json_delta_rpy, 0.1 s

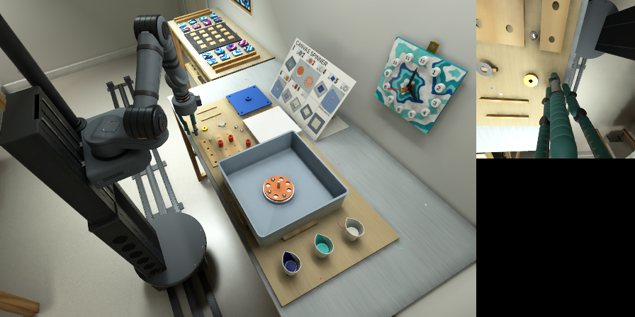R 358 185 848, 0 0 -100, -63 -78 0, 29. Base. Camera 228 -768 1737, 21 60 -77, 90 -43 -9

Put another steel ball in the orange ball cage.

{"arm": {"grip": 0.08}}
